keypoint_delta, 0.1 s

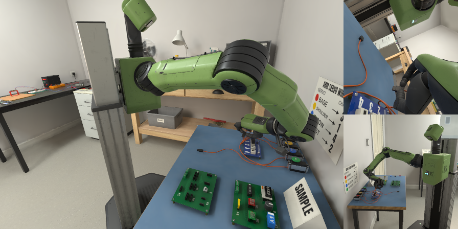R 283 336 582, 6 76 64, -73 -40 55, 2, tips 18 34 106, 18 57 108, 7 45 62, -10 43 55. Base. Camera 405, -2 38 93, 100 5 0

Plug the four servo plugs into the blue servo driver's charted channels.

R503517478526473522529482514t500504498i501495497m500499500r500499501 B500500500
